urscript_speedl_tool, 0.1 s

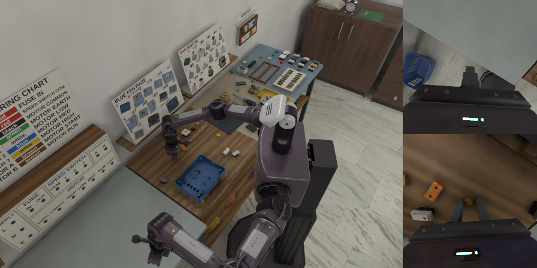R -249 1414 1053, 0 100 0, -15 0 -99, 31. L -252 1203 386, -20 98 -4, 21 8 97, 0. Base. Camera 1440, -5 76 65, 100 6 0

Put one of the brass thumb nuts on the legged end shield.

speedl(in_tool([0.003, 0.004, 0.015, 0.00, 0.00, 0.00]), a=5) # right
rq_move(182) # right
speedl(in_tool([0.000, 0.000, 0.000, 0.00, 0.00, 0.00]), a=5) # left
rq_move(255) # left
set_base([0.000, 0.000, 0.00])
